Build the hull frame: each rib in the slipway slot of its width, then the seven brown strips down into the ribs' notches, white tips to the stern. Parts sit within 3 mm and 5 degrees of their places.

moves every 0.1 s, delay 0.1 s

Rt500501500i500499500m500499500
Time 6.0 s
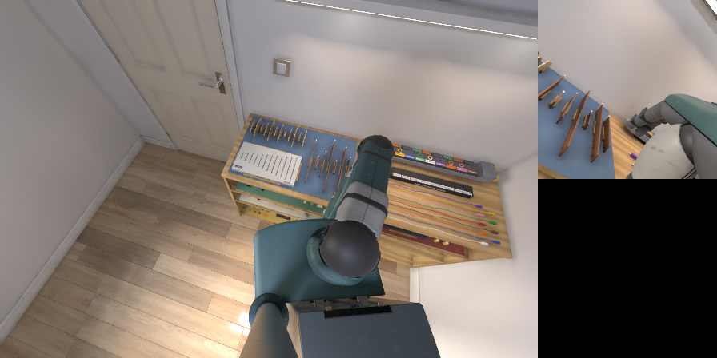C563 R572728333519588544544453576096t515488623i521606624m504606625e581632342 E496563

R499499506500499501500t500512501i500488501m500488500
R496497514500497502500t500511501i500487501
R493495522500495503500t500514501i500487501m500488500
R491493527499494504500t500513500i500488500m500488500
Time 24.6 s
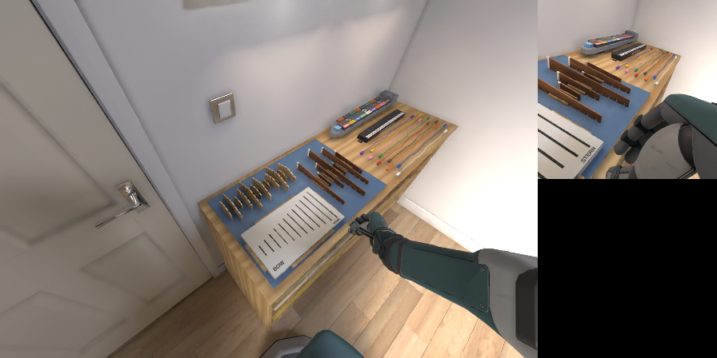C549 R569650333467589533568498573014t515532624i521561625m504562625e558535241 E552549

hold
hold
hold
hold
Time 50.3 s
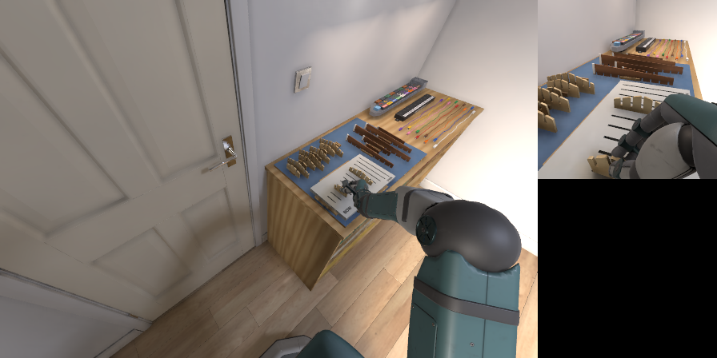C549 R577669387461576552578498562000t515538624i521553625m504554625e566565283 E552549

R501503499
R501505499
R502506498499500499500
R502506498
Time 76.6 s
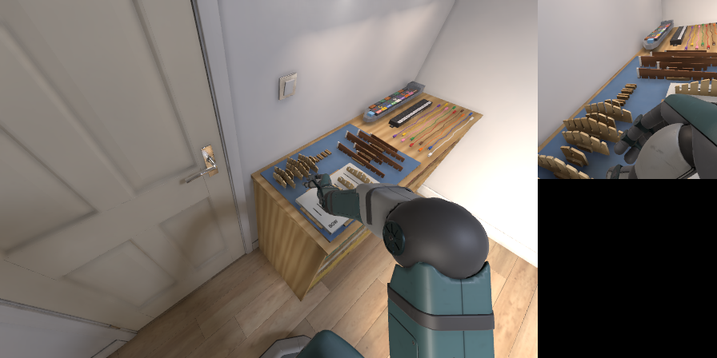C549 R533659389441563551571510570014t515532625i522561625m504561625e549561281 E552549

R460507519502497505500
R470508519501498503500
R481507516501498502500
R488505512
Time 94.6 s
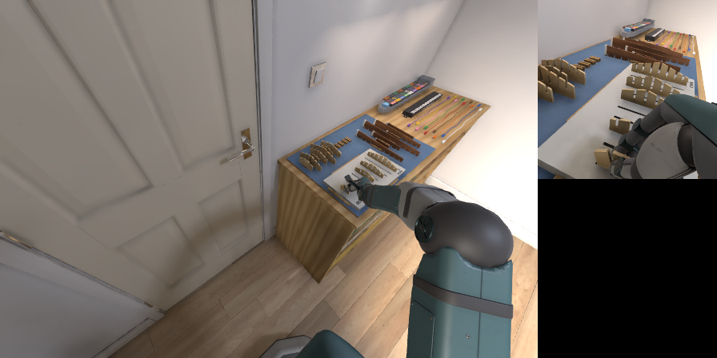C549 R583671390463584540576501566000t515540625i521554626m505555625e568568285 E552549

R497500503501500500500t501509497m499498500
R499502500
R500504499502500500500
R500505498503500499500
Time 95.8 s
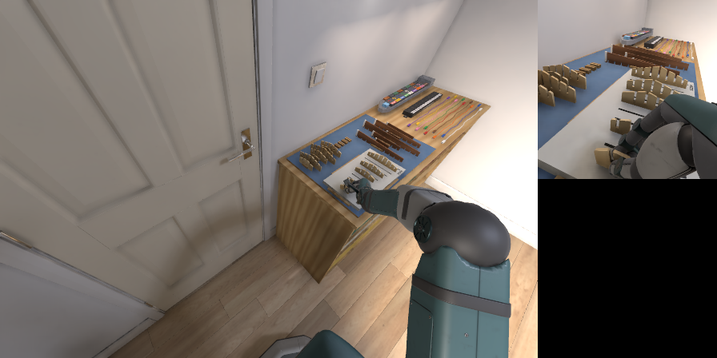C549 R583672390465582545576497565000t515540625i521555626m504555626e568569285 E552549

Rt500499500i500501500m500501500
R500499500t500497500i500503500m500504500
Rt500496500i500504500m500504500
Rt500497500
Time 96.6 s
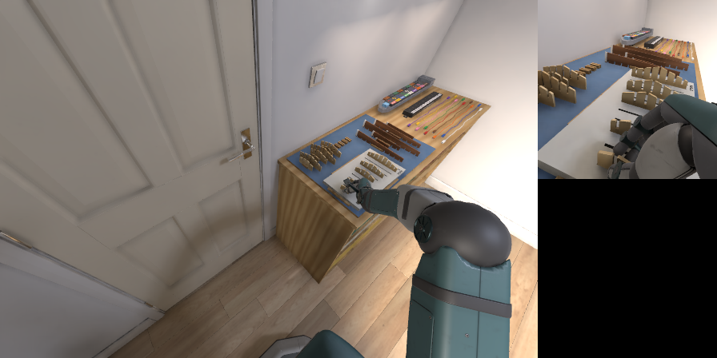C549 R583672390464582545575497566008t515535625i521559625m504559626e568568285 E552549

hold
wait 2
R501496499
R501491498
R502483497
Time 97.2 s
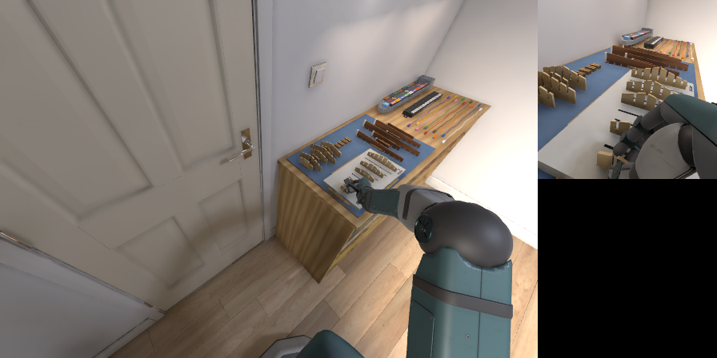C549 R583671389465582545576497565008t515535625i521558625m504558626e568568285 E552549

R501476498501501500500t500497500i500503500m500503500
R494473504502501502500
R483475513503501505500
R470484523505501507500
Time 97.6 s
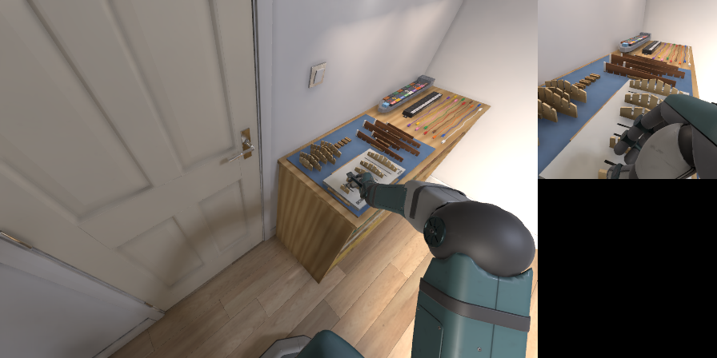C549 R581661390463580547576497565013t515533625i521561625m504561626e567563282 E552549

R462495530507501509500
R457501534508501510500
R456503535508501511500
R458504534508500510500
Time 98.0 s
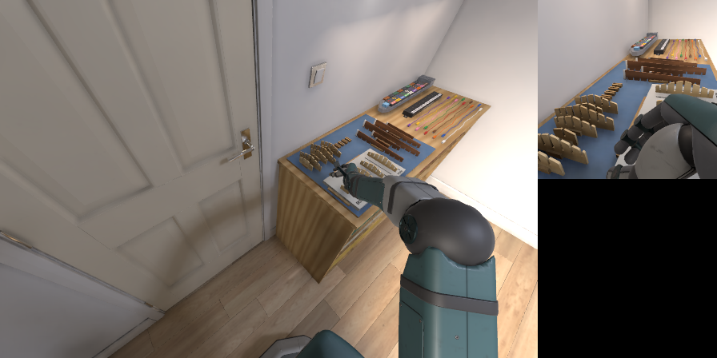C549 R563659404453569555577502564014t515532625i521561625m504561626e560569287 E552549

R462506534507499508500
R469507530505499506500
R476507526503499504500
R484506519502499502500
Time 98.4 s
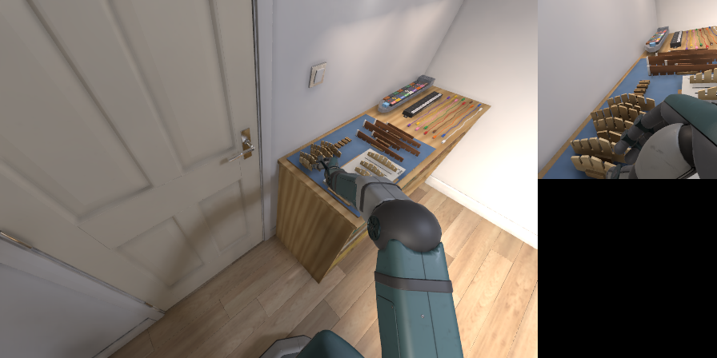C549 R550661416446560559576504565014t515532625i521561625m504561626e556578292 E552549

R489505513501499501500
R495502506
hold
hold
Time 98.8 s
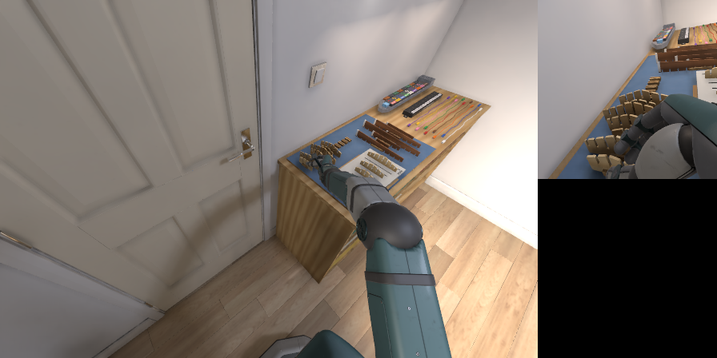C549 R546662420445559559575505566014t515532625i521561625m504561626e554584295 E552549

hold
B501500500
B506500500
B517500500
B531500499
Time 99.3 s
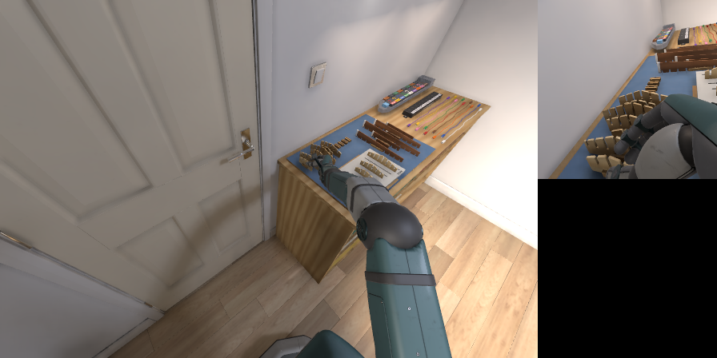C549 R547662420445559559575505566014t515532625i521561625m504561626e554584296 E552549

B544500499
B553500498
B560500498
B565500498
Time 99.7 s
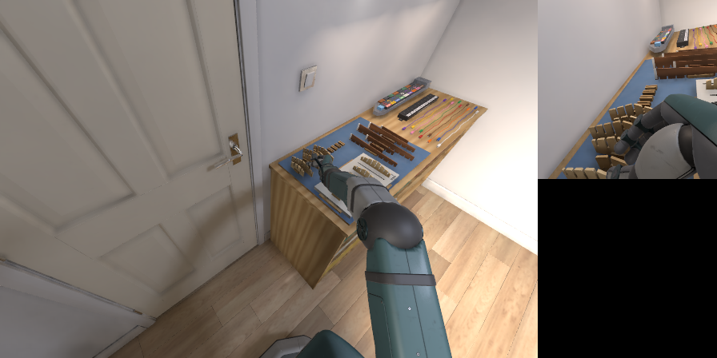C549 R547662420445559559575505566014t515532625i521561625m504561626e557584297 E552549

B568500498
B567500498
B564500498
B557500498
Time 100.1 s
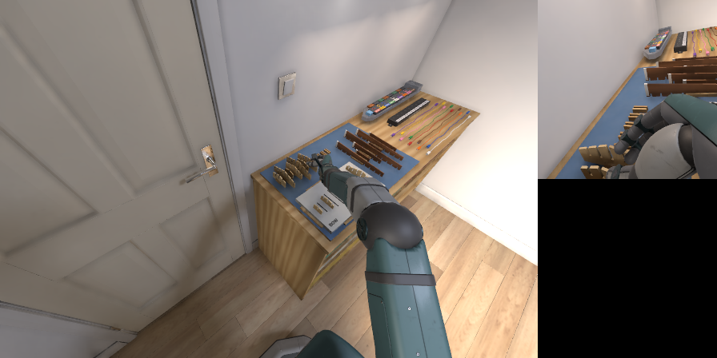C549 R546662420445559559575505566014t515532625i521561625m504561626e554584295 E552549

B549500498
B539500499
B527500499
B513500500
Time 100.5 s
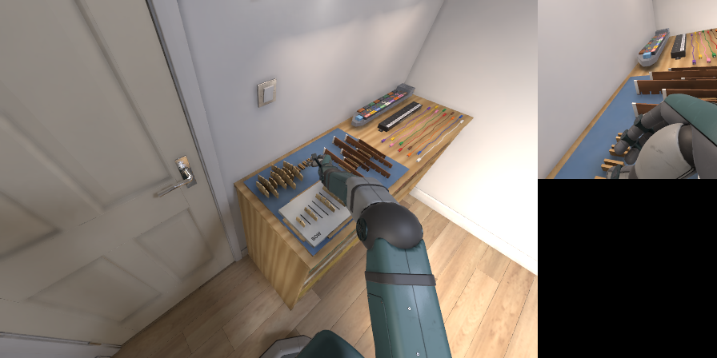C549 R546663420445559559575505566014t515532625i521561625m504561626e553584295 E552549

hold
hold
hold
hold
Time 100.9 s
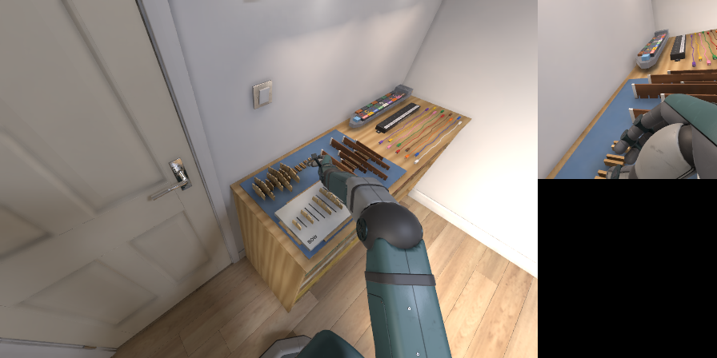C549 R546662420445559559575505566014t515532625i521561625m504561626e554584296 E552549

hold
hold
R496500497
R490500493500499501500
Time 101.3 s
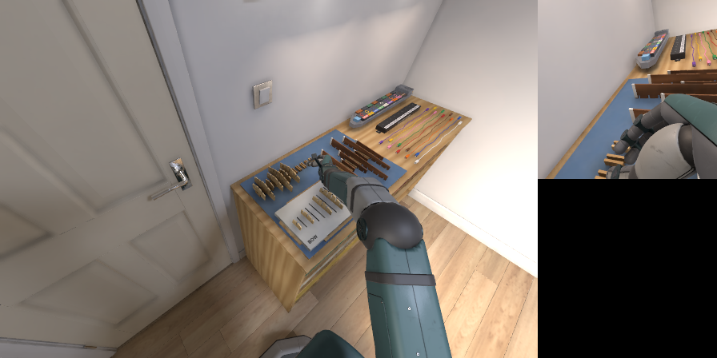C549 R546662420445559559575505566014t515532625i521561625m504561626e554584295 E552549

R482499488500498501500
R476500484500497501500
R474500483500497501500
R474500483500497501500
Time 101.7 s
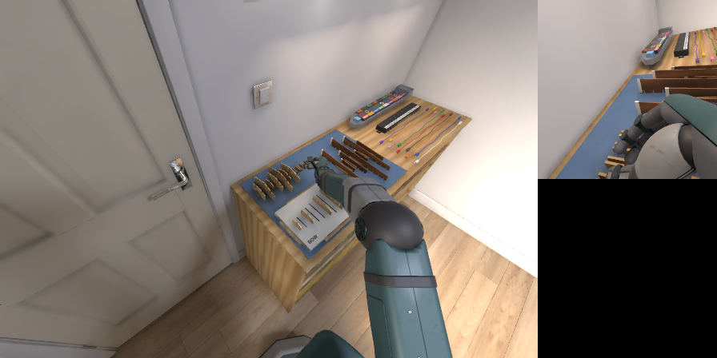C549 R540662416443558558574506567014t515532625i521561625m504561626e551580294 E552549

R478500486500497501500
R485500490
R492500495500499501500
hold
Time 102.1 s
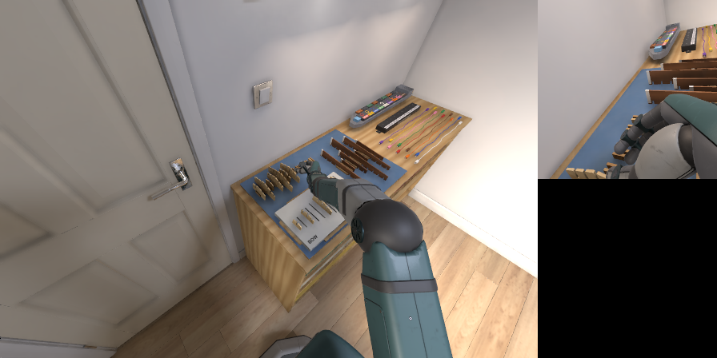C549 R531662410440557556571506570014t515532625i521561625m504561626e548576291 E552549

hold
hold
R498503502
R496507505
R494511508
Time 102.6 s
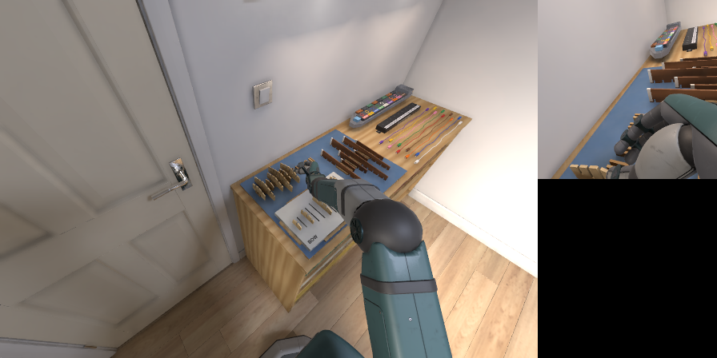C549 R530663410439557555571507570014t515532625i521561625m504561626e547578292 E552549

R493514510500499500500
R493513509
R494511508
R495507505500500501500
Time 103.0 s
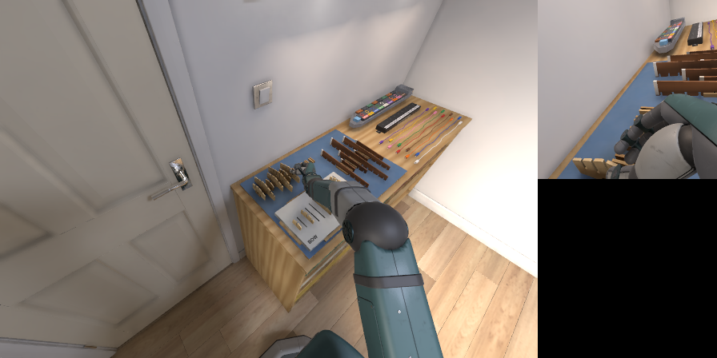C549 R528668413439557555570507571014t515532625i521561625m504561626e546583294 E552549

R497505503t500507500i500495500m500494500
hold
R500501501i500495500m501494500
R499500501t500506500i500495500m501494500
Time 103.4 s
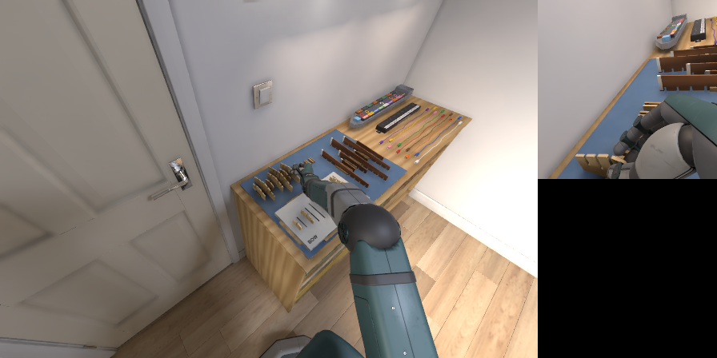C549 R526670415438557554570508571006t515537625i521558625m504557626e546586296 E552549

R499501501t500504499i500495500m500498499
Rt500502499i500494500m500499499
Rt501507498i499498499m500497498
Rt501511496i499496497m500495498
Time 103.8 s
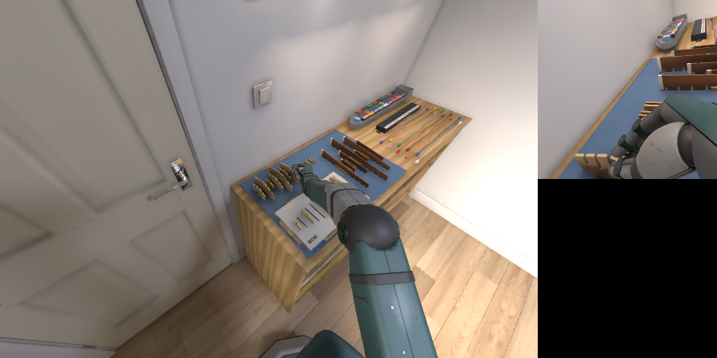C549 R526670415438557554570508571001t515538625i522554626m504555626e546586296 E552549

Rt501512496
Ri500495498
R500496499t500509497
R500492499
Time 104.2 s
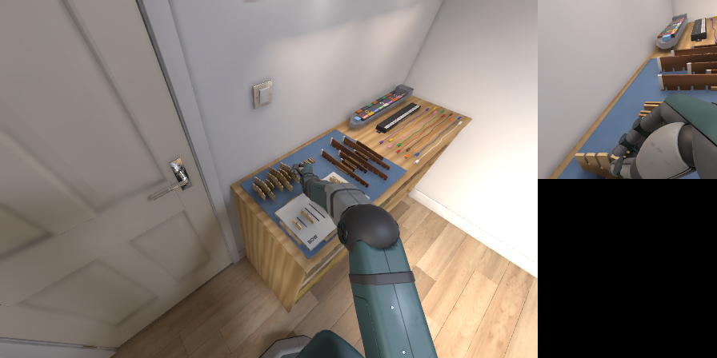C549 R526671415438557554570508571000t515540624i521555626m504555626e546586296 E552549

R502483498
R504476495
R507465491
R511460487500501499500
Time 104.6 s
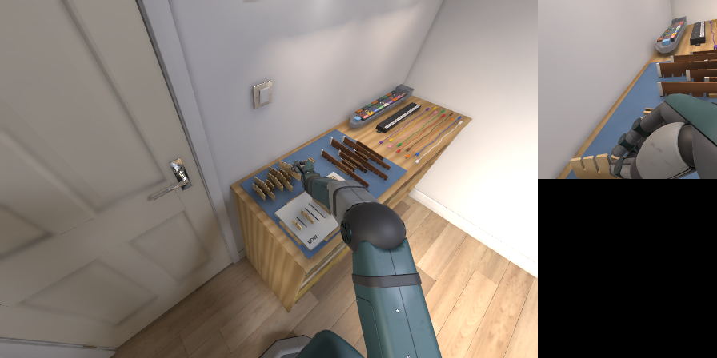C549 R527663414438557555570508571000t515540624i522555626m504554626e547578292 E552549

R521463481499501497500
R531471475498502496500
R538483471497503495500
R541492470496503495500
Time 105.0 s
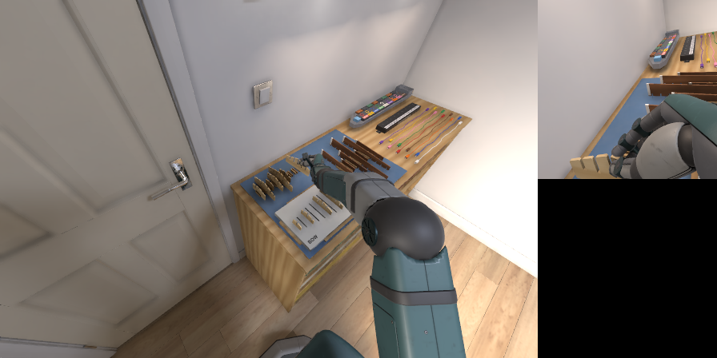C549 R537649406442560556572506569000t515540624i522555626m504554626e551564284 E552549

R543497470496503494500
R544498470496503494500
R545499469497503494500
R544501470497503494500
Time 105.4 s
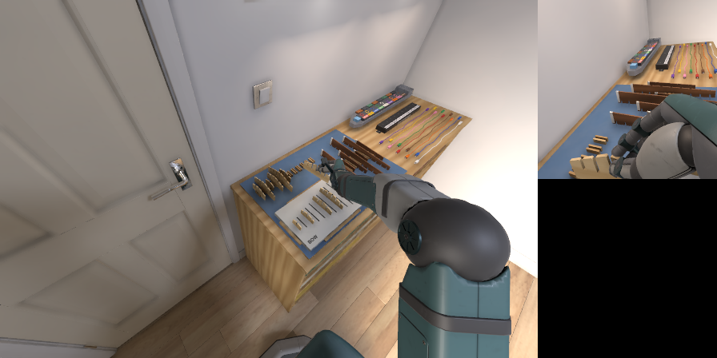C549 R555648393450567555576503565000t515540624i522555626m504554626e558556276 E552549

R539508474497503494500
R532517478497502495500
R519524487
R509525495499501499500
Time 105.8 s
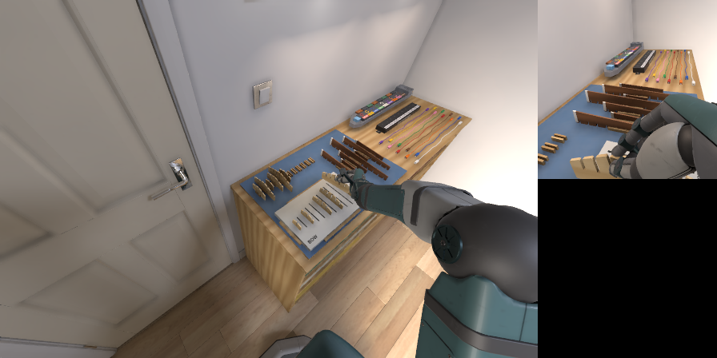C549 R570653383458573554578499563000t515540624i522555626m504554626e562555275 E552549

R502519499t499509497i499494497
R501512500
hold
hold
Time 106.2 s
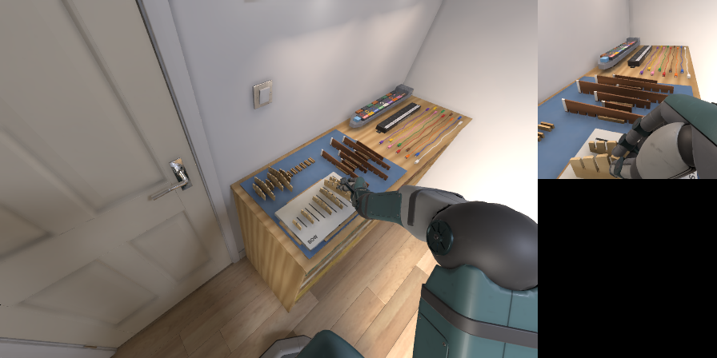C549 R571660383458573554578499562000t515540624i521555625m504554626e563558277 E552549

hold
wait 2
R499501499500499498500
R499502499500498497500
R499503499500497496500
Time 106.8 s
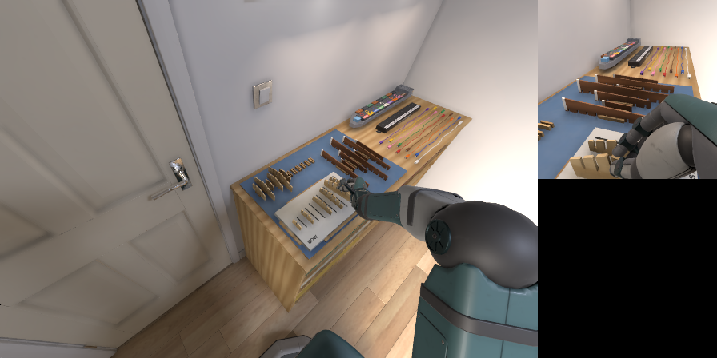C549 R571660383459574553577498563000t515540624i521555625m504554626e563558278 E552549

R499503499500497496500
R499505499
R500505499
R500504498
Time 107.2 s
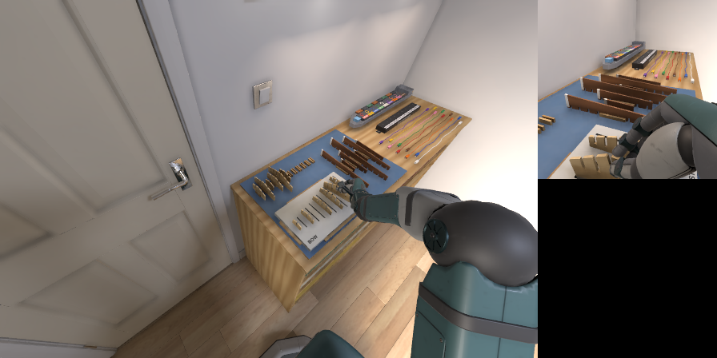C549 R571662382460575552576495565000t515540624i521555625m504554626e563559278 E552549

R501502497
R500500496
R500500496499500500500
R500501496
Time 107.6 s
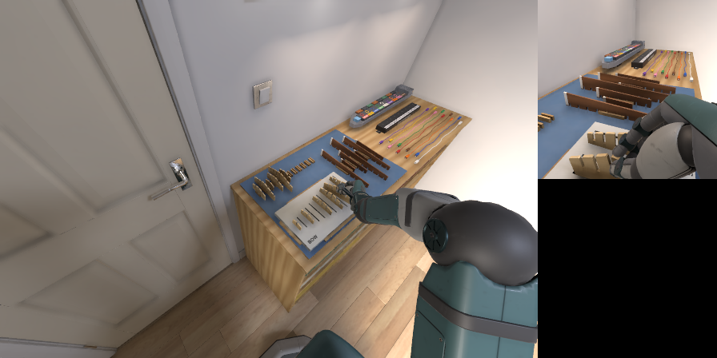C549 R571663381460575552576495565000t515540624i521555625m504554626e563558278 E552549

R500502497
R500502498
hold
hold
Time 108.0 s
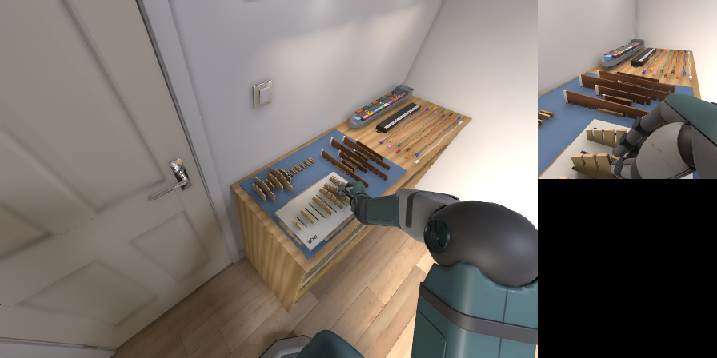C549 R571663380460576552576495565000t515540624i521555625m504554626e563558278 E552549

hold
R498501504501500500500
R496503508
R497504507501500501500
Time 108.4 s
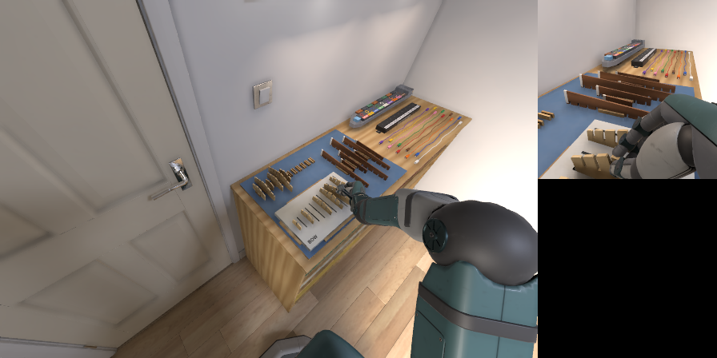C549 R570664382460575552575495565000t515540624i521555625m504554626e563560279 E552549

R500504503
R502505499500500499500
R503507498
R503509497499500499500
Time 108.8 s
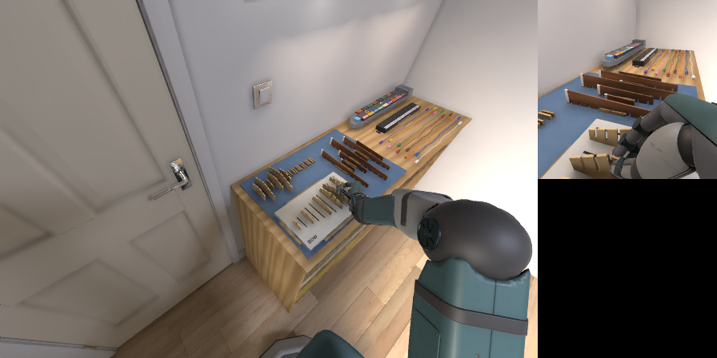C549 R571666382460575552575495565000t514540624i521555625m504554626e563561280 E552549

R504509497
R503506498499500499500
hold
R500500500
